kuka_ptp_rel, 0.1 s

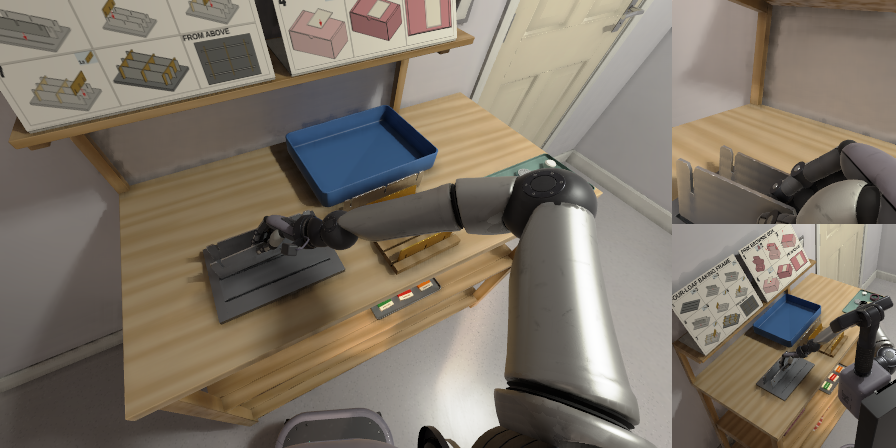R joints 101 27 55 106 -15 8 -18, 463 135 73, -22 65 -72, 87 46 15, 0, tips 12 35 104, 19 46 105, 4 44 105, -11 41 102. Torso joints 782. Base. Head -4 53. Camera 126 -6 587, 60 -4 -80, -7 -100 0

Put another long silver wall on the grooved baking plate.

PTP_REL {A1 -0.81, A2 0.34, A3 0.61, A4 -0.19, A5 -0.47, A6 -0.14, A7 -0.20}
